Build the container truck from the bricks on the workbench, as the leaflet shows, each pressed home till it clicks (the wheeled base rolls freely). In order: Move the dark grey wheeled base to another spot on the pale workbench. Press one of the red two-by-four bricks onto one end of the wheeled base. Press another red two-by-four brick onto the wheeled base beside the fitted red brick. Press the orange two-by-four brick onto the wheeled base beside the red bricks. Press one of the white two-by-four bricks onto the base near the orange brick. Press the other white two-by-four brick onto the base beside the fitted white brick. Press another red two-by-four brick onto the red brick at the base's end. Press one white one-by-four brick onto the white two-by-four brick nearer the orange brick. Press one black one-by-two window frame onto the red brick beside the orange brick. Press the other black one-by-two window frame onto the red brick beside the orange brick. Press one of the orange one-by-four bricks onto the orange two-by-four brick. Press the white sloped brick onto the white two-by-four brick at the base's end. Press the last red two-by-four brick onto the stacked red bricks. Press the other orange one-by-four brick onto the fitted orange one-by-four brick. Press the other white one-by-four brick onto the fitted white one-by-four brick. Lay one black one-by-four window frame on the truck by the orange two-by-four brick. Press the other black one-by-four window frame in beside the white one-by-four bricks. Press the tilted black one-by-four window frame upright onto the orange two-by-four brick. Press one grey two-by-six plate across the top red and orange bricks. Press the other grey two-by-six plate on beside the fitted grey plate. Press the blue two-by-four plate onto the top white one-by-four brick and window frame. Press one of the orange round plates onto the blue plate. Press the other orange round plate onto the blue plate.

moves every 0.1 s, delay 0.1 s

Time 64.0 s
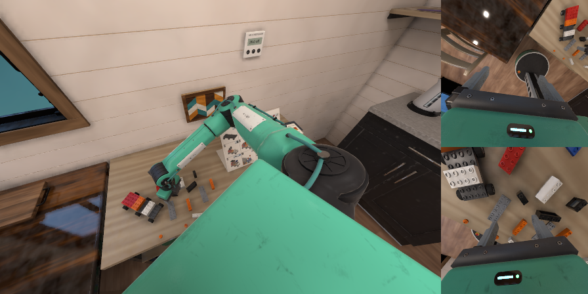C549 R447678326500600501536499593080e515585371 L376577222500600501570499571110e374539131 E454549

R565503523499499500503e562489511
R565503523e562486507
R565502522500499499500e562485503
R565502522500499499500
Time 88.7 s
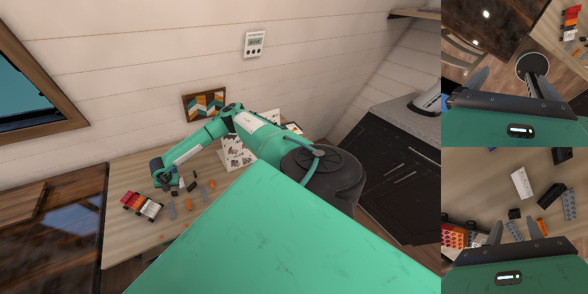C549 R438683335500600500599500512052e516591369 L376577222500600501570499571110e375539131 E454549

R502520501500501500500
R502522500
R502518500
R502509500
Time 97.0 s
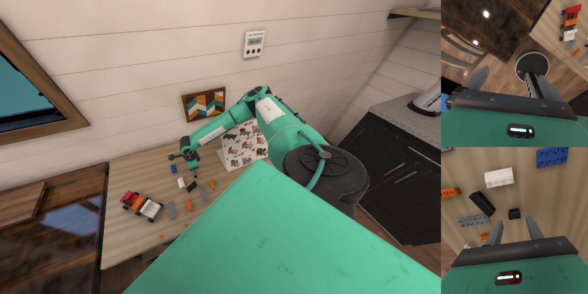C549 R462682365500600500461500592052e540578376 L376577222500600501570499571110e374539131 E454549

hold
R501510500
R501521500e490511497
R501523499e490510497
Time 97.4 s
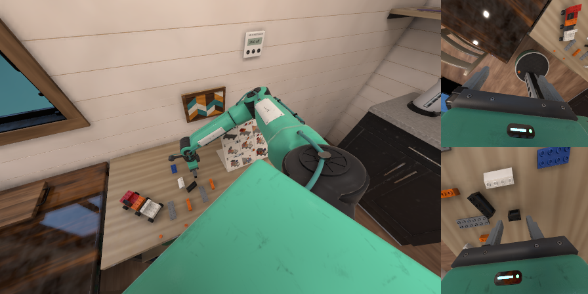C549 R462686365500600500461500592052e539579376 L376577222500600501570499571110e374539131 E454549

R501517499
R501509499
hold
R501499500
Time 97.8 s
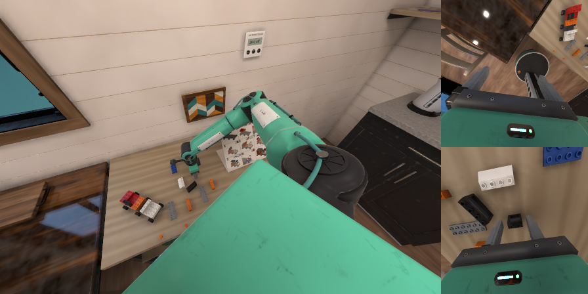C549 R462692365500600500461500592052e537583375 L376577222500600501570499571110e374539131 E454549

R501499500500500500466
hold
hold
R501499500
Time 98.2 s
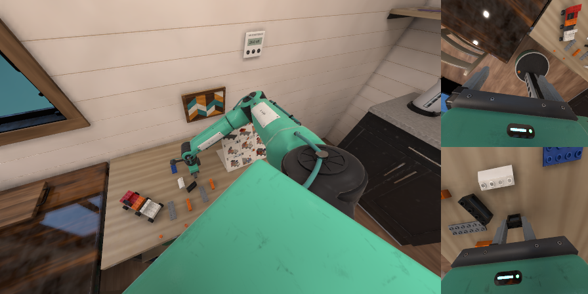C549 R462692365500600500461500592031e536583375 L376577222500600501570499571110e374539131 E454549

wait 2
R492486495500498500500
R481473489500495500500
R466470481500490500500
R453473474500485500500
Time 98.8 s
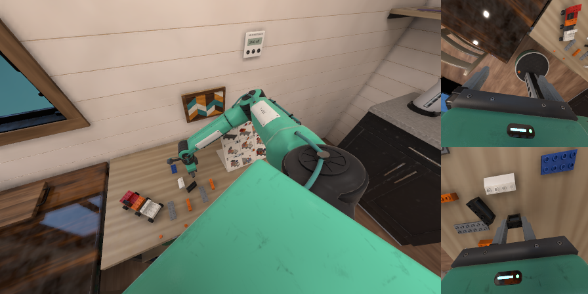C549 R458687363500600500457500591031e534581375 L376577222500600501570499571110e374539131 E454549

R446477470500483499500e448496492
R444481470500481500500e444496488
R444483469500480500500
R446484470501480500500
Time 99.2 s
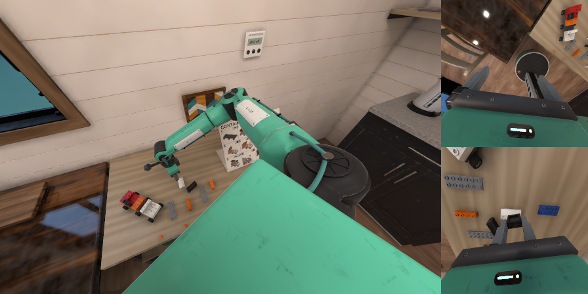C549 R436677351501600500436500577031e515578372 L376577222500600501570499571110e375539131 E454549

R445486469501480501500
R445487469500481501500
R445489470500482501500
R447491471501484500500
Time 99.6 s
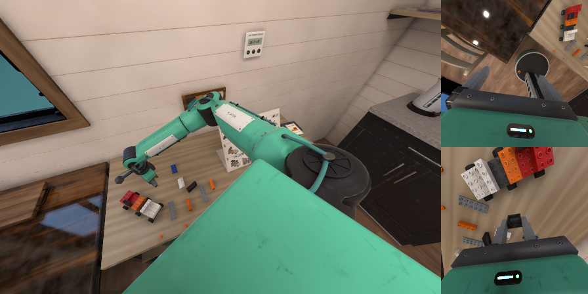C549 R409670336500600501414500552031e487579360 L376577222500600501570499571110e375539131 E454549

R459498477501488500500
R473504485500493501500
R487504493
R498501498500499501500
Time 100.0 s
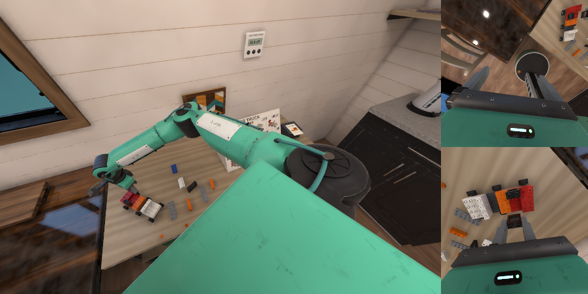C549 R393670328501600501408500538031e477581351 L376577222500600501570499571110e375539131 E454549

hold
hold
hold
hold
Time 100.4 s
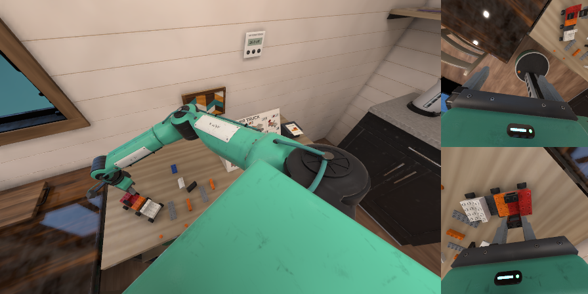C549 R392671327500600501407499537031e475581349 L376577222500600501570499571110e375539131 E454549

R502504501499500500500
R503510501
R503512500
R502511500
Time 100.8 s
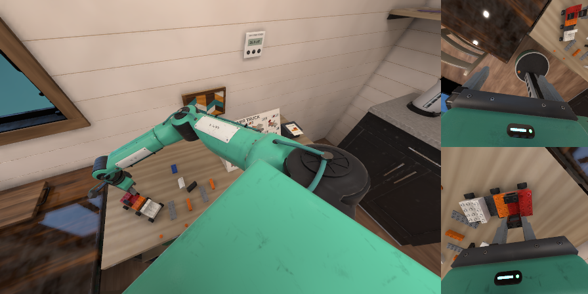C549 R392673328500600500407500537031e476583349 L376577222500600501570499571110e375539131 E454549

R500509500
R499506500
R500505501
R501505501
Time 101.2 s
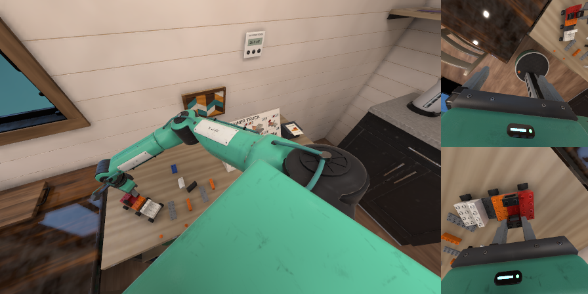C549 R392677328500600500407500537031e475585347 L376577222500600501570499571110e375539131 E454549

R502508500
R503511499499500501500
R503509499
hold
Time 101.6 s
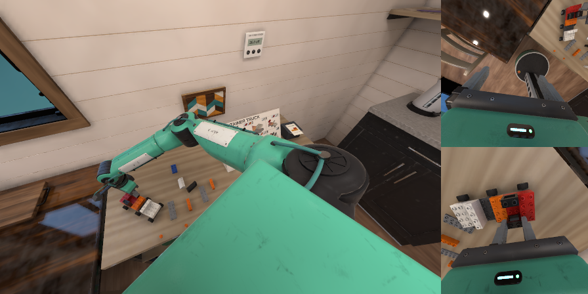C549 R391680328499600500407499537031e475587347 L376577223500600501570499571110e375539131 E454549

hold
R502504499
R502500499500500500510
R502499499
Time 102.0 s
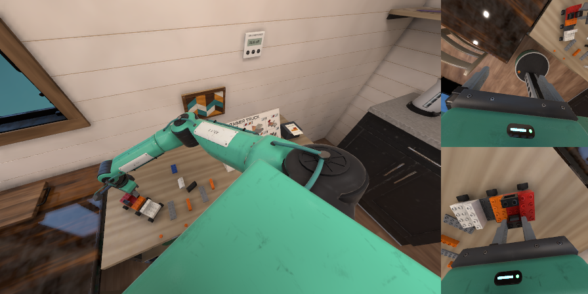C549 R391680328499600500407499537031e475587347 L376577223500600501570499571110e374539132 E454549

hold
hold
R502495500
R501484500
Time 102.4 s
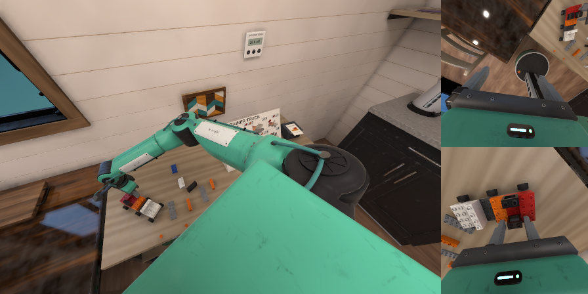C549 R392680328499600500407499537041e475587347 L376577222500600501570499571110e375539131 E454549

R505473500500502500512
R528477498500508500500
R552487495500515500525e532483532
R564496495499519500500e540489533
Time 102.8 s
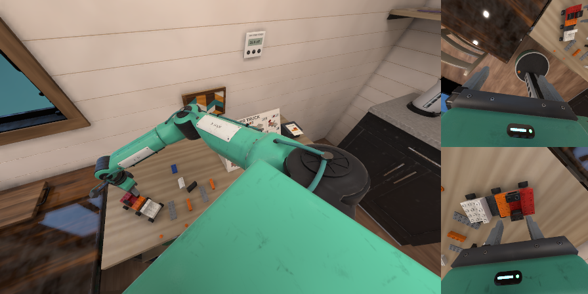C549 R397672327499600500409499542053e480581353 L376577222501600501570499571110e375539131 E454549

R566501494499521500514
R566505494500522500500
R564508493500522499503
R563510493499522499500
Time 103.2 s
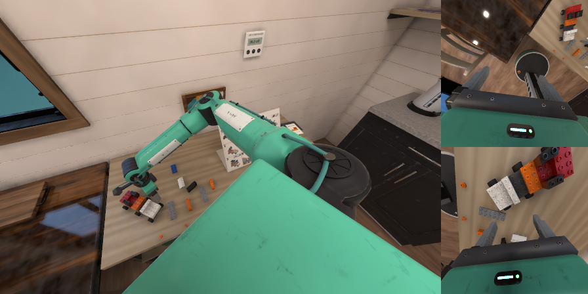C549 R427672324499600501429499570084e502578368 L376577222500600501570499571110e375539131 E454549

R561513494499521500500
R558519494500519500500
R552524495500517499500
R538526496499511499500e522515501
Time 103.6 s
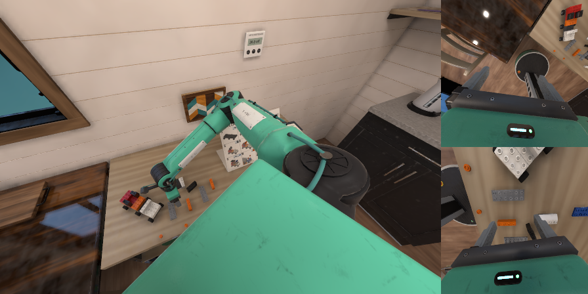C549 R449677322499600500451499587084e516582372 L376577222500600501570499571110e374539131 E454549

R522525497500506500500e511514498
R510516499e503508498
hold
hold
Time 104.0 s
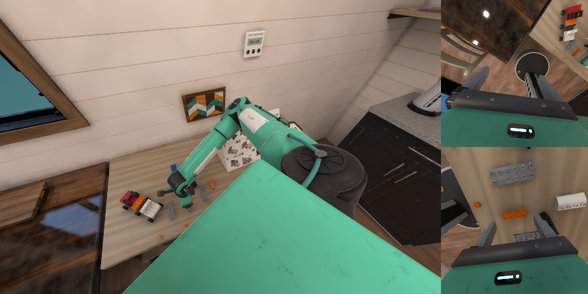C549 R460687321500600500461500592084e523587372 L376577222500600501570499571110e374539131 E454549

hold
R502511500
R502522501
R502523500
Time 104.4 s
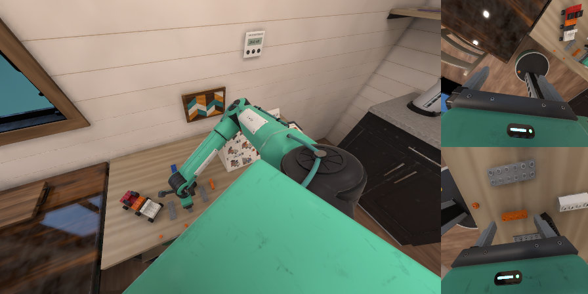C549 R460691321500600500461500592084e523588372 L376577222500600501570499571110e374539131 E454549

R501517500
R501509500
hold
hold
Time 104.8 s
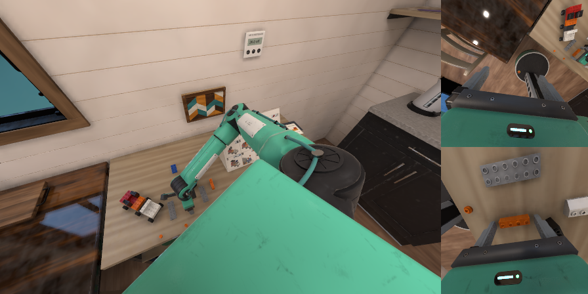C549 R460697321500600500461500592084e522593370 L376577222500600501570499571110e374539131 E454549

R501499500499501500466
hold
R501500500500500500500
hold
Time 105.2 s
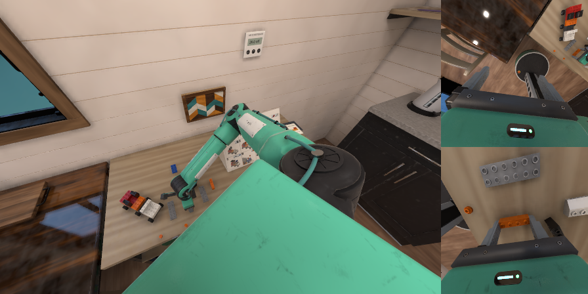C549 R460697321500600499462501592063e522593370 L376577222500600501570499571110e374539131 E454549

hold
hold
R492485499500503500500
R480470499500507500500
R463465499500513500500e476487499
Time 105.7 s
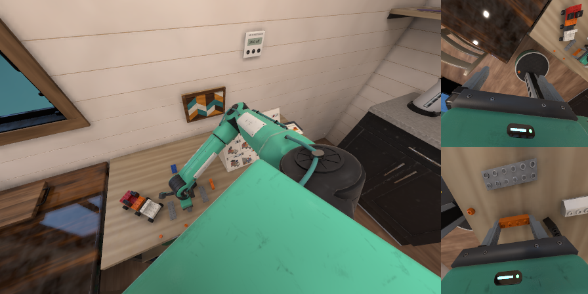C549 R456691321500600500466500594063e520591370 L376577222500600501570499571110e374539131 E454549

R450468499500518500500e466490494
R440470499501522500500e459495488
R438474498501524501500e459498485
R439477498501524501500e458499482
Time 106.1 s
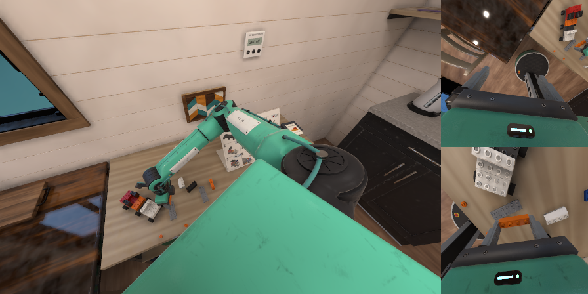C549 R435680321501600500492500600063e509588368 L376577222500600501570499571110e375539131 E454549

R439478498500524501500e457498479
R439480498500523501500
R442484499501520501500
R454493499501514501500
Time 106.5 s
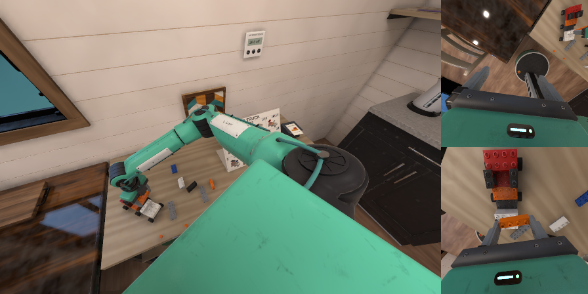C549 R408671320501600500527500596063e490587359 L376577222500600501570499571110e375539131 E454549

R468501499500508501500
R486503500500504501500
hold
R502500501
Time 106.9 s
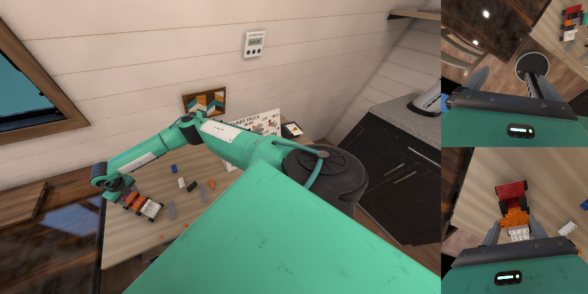C549 R396671320500600500539500592063e480588350 L376577223500600501570499571110e375539131 E454549

hold
hold
R502500500
R503502501499499500500
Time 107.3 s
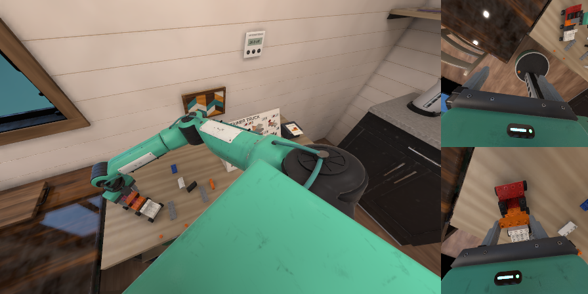C549 R396671320500600500538500592063e479588350 L376577222500600501570499571110e375539131 E454549

R504505501
R503507501499500501500
R501513500
R501518500
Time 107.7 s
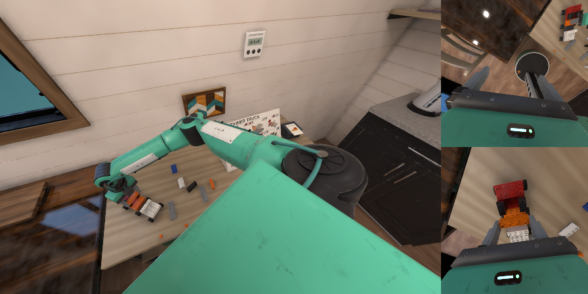C549 R397674320500600498538502593063e480590350 L376577222500600501570499571110e375539131 E454549

R500519500
R499517500
R500512500
R502508500
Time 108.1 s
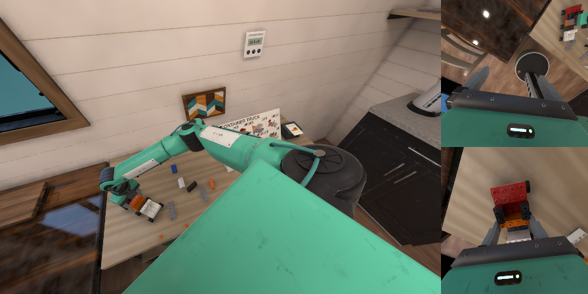C549 R396682320500600498538502593063e479594348 L376577222500600501570499571110e375539131 E454549

R502507500
R502509499500500500500
R502512499
R502512499
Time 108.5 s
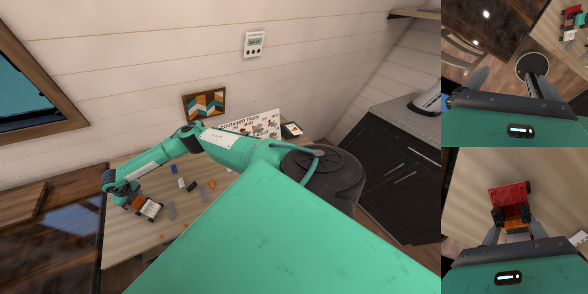C549 R395684321499600499538501593063e479596347 L376577223500600501570499571110e374539131 E454549

hold
hold
hold
hold
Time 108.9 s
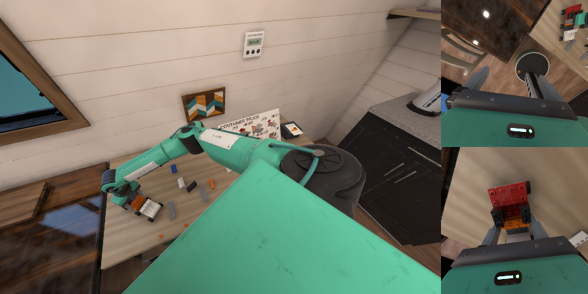C549 R395685321499600499538501593063e478596346 L376577223500600501570499571110e374539132 E454549

hold
R504505499
R503500499500500499510
R502499499
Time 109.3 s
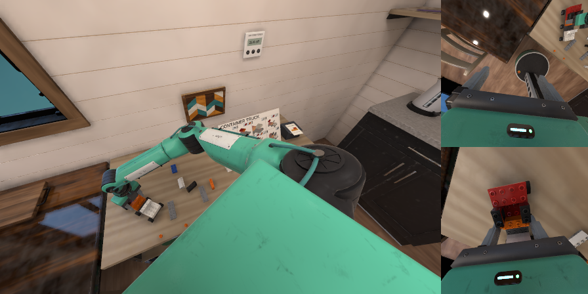C549 R395684321499600499538501593063e479596347 L376577223500600501570499571110e374539132 E454549

hold
hold
R502495500
R502483501
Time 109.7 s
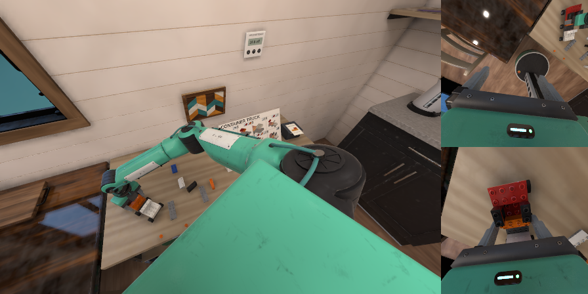C549 R396684320500600499538501593073e479596346 L376577222500600501570499571110e375539131 E454549

R505471503499498500504
R523474515499490500500
R543483529500481500504
R554493536500476500500
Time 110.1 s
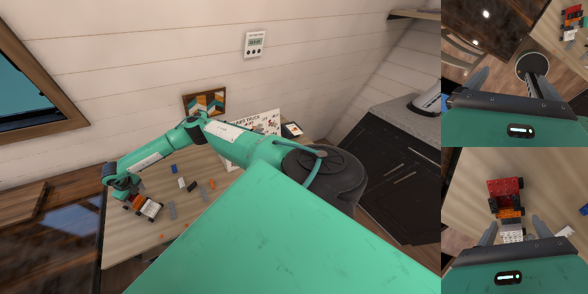C549 R403675325500600499528501596081e484591353 L376577223501600501570499571110e375539132 E454549

R556499537500474500503
R556504536500474500500
R554507535501474499500
R551514534501475499500e542493517
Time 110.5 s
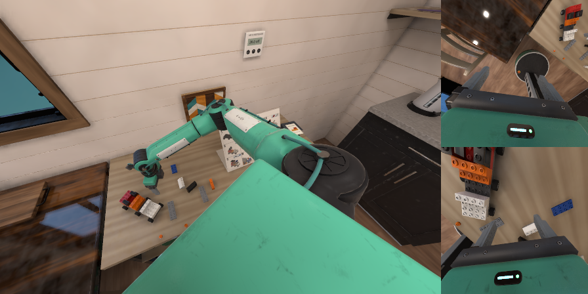C549 R426675340499600499490501599084e505586367 L376577222500600501570499571110e374539131 E454549

R547520531500478499500e537497512
R533525521500485499500e523505504
R519526512500492500500e510510499
R508517504500497500500
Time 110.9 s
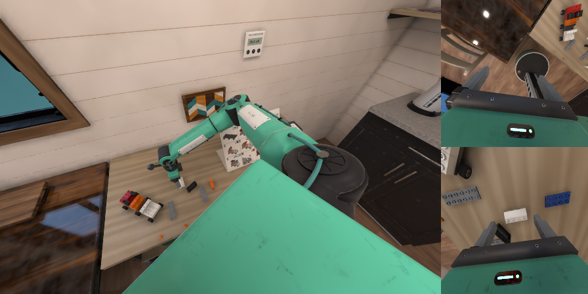C549 R442684351500600500463500593084e520585372 L376577222500600501570499571110e374539131 E454549

R503505501
hold
R501499500500500500500
hold
hold
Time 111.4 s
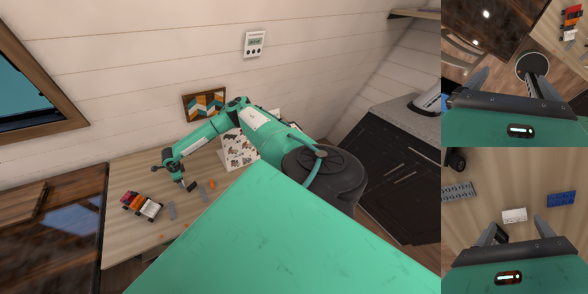C549 R443687352500600500461500592084e522587372 L376577222500600501570499571110e375539131 E454549

R502511500
R502522500
R502523500
R500516500
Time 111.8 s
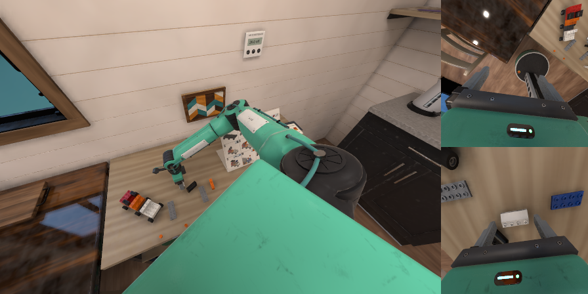C549 R444694352500600500461500592084e521589371 L376577222500600501570499571110e374539131 E454549

R501509499
hold
hold
R501499500500500500466
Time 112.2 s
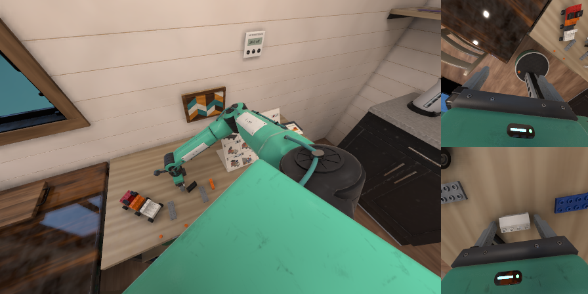C549 R443697352500600500461500592084e520592370 L376577222500600501570499571110e375539131 E454549

hold
hold
hold
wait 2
R500485498500497500500
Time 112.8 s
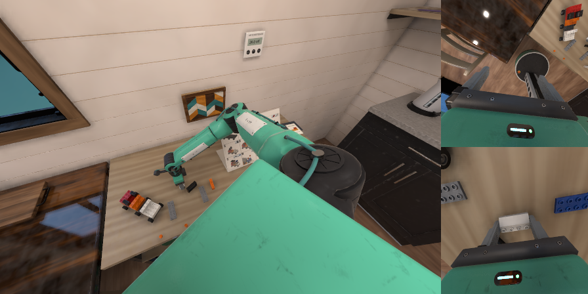C549 R443697352500600500461500592063e520592370 L376577222500600501570499571110e375539131 E454549

R498472495500491500500
R495470490500481500500
R493476485500473500500
R491481483500469500500
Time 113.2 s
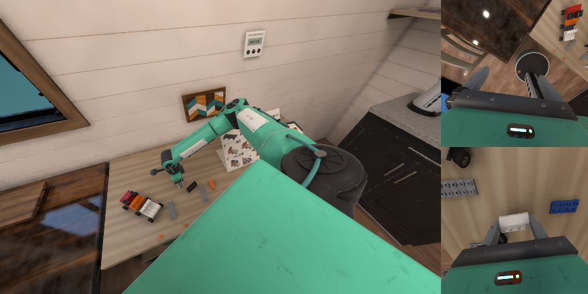C549 R442687349500600500443500582063e519586372 L376577222500600501570499571110e374539131 E454549

R490484483500468499500
R490487482500467499500e481489498
R490489481500467500500e481490497
R491491481500468500500e483493496
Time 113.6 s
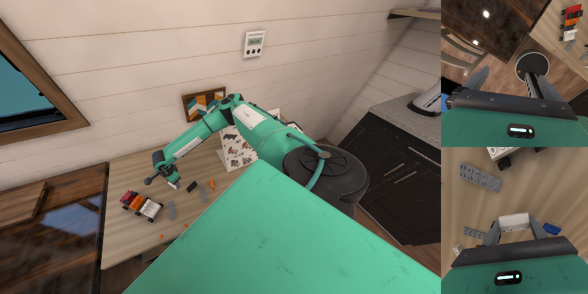C549 R438681342500600500414500551063e514582371 L376577222500600501570499571110e375539131 E454549

R491492482500469500500e482495495
R491493482500468500500
R490494482500467500500
R490495481500467500500
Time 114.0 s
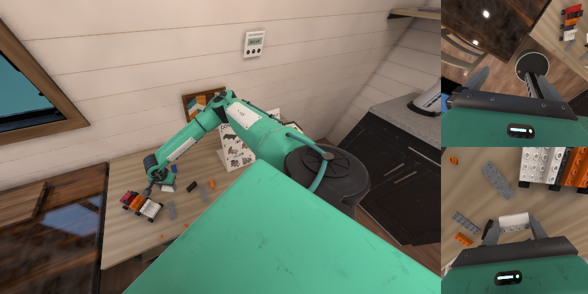C549 R433678334500600501400500505063e507579370 L376577222500600501570499571110e375539131 E454549

R490495481500468500500
R490494481500468500500
R490494480500468500500
R489495479500468500500
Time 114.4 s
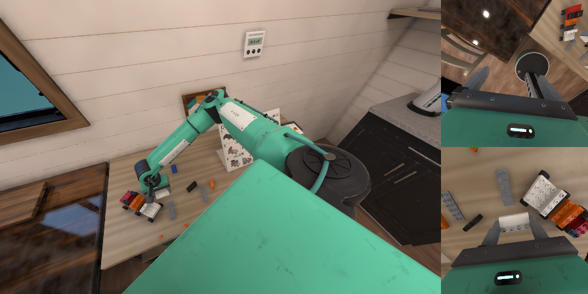C549 R428676326499600500410500457063e499577367 L376577222500600501570499571110e375539131 E454549

R489497478500467500500
R488498478500468500500
R488499478500470500500
R490502481500477500500
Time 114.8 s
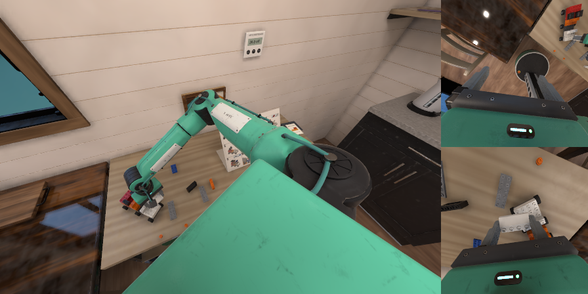C549 R423675317499600500441499419063e491576363 L376577222500600501570499571110e375539131 E454549

R493506486500485500500
R497505492500492500500
hold
hold
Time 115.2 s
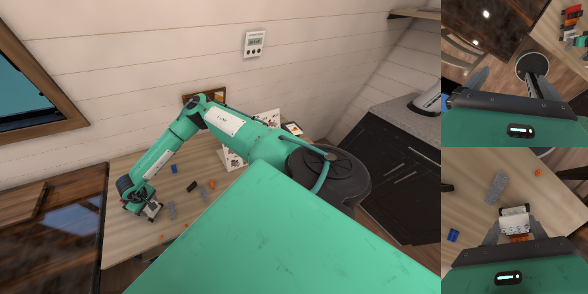C549 R419677311499600500463500407063e485577359 L376577222500600501570499571110e375539131 E454549

hold
hold
hold
R501510500499500500500
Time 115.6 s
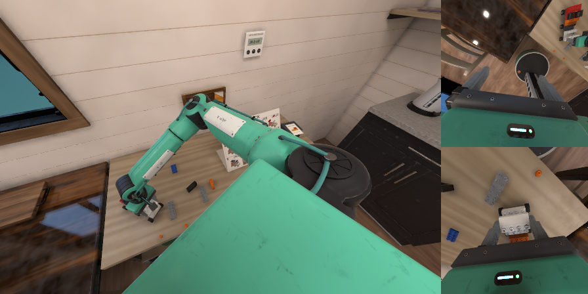C549 R419677310499600500463500407063e485577359 L376577222500600501570499571110e375539131 E454549

R501520501
R501517501
R501509500500500501500
R501507500
